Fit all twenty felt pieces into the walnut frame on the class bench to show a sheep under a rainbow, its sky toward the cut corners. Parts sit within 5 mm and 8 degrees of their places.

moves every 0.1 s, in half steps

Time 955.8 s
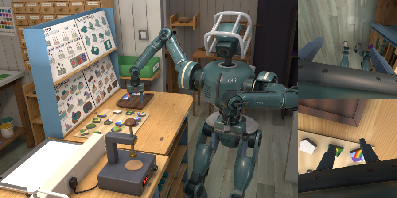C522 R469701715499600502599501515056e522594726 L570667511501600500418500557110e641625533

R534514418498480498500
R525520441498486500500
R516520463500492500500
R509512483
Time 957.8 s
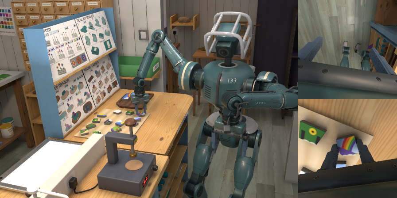C522 R475712701499600501596500527043e511595721 L570667511501600500418500557110e641625533

R500500500500500500496
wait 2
R500488500500500500496
R500474502
R497454514500494500506
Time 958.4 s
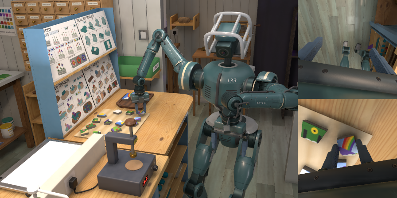C522 R475710701499600501596500527041e513594721 L570667511501600500418500557110e641625533

R492440528500486500500
R483452557500476500506
R476474581500464500500
R469488600500456498500
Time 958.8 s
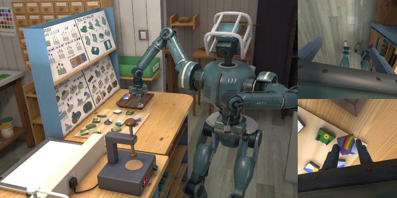C522 R472700713499600501590501544040e525595729 L570667511500600500418500557110e641625533

R468492612500452498500
R468496616502448500506
R466500618502446502500
R464504618502446500500
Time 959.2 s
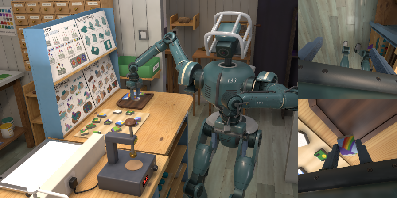C522 R465699738500600500568500574039e529605738 L570667511500600500418500557110e641625533

R466508616502448500500
R470512604502452500500
R473514592502458502500
R480520567502470502500
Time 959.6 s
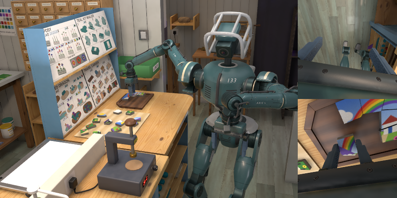C522 R459701761500600500538500592039e526618743 L570667511501600500418500557110e641625533

R486522541502482500500
R491514519502492500500
hold
hold
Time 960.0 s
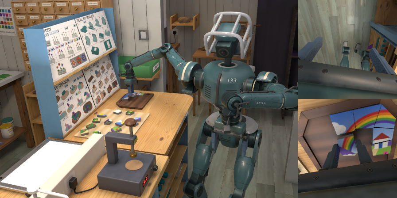C522 R457704766500600501530499595039e523622744 L570667511501600500418500557110e641625533

hold
R502506498
R502514498
R502516500500498500500
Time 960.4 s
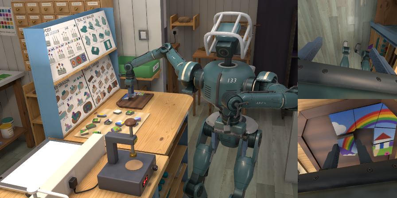C522 R458706766500600501530499595039e523623744 L570667511501600500418500557110e641625533

R500516500
R500518500500500500500
R500520500
R498516500
